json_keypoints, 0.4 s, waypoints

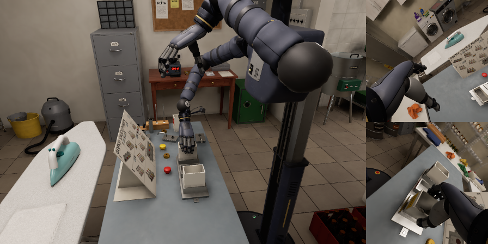R 378 -133 105, 1 0 -100, -4 100 0, 72, tips 15 3 124, 21 90 125, 4 90 126, -13 91 121, -28 92 108. L 441 218 611, 0 0 -100, -100 0 0, 96, tips 15 12 123, 21 -106 124, 4 -106 125, -13 -107 122, -28 -104 102. Base. Camera 514 927 807, -9 -88 -46, -99 11 -2
{"right": {"points": [376.6, -133.0, 225.3, 379.8, -178.8, 105.2, 376.1, -86.6, 105.4], "thumb": [14.9, 2.9, 124.4], "index": [20.7, 90.3, 125.4], "middle": [3.5, 90.1, 125.6], "ring": [-13.1, 90.5, 121.4], "little": [-27.8, 91.9, 108.3]}, "left": {"points": [441.5, 218.3, 731.1, 383.4, 218.2, 611.2, 499.4, 218.3, 611.1], "thumb": [15.1, 12.0, 123.1], "index": [21.1, -105.7, 124.2], "middle": [4.0, -106.2, 125.3], "ring": [-12.5, -106.9, 121.5], "little": [-28.1, -104.4, 102.2]}, "base": [0.0, 0.0, 0.000]}

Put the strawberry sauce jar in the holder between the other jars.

{"right": {"points": [377.3, -133.7, 246.9, 378.4, -180.2, 127.0, 377.2, -88.2, 126.7], "thumb": [15.0, 3.4, 124.5], "index": [20.6, 90.5, 125.4], "middle": [3.6, 91.0, 125.6], "ring": [-13.0, 90.7, 121.4], "little": [-27.7, 92.0, 108.6]}, "base": [0.1, 0.0, 0.000]}
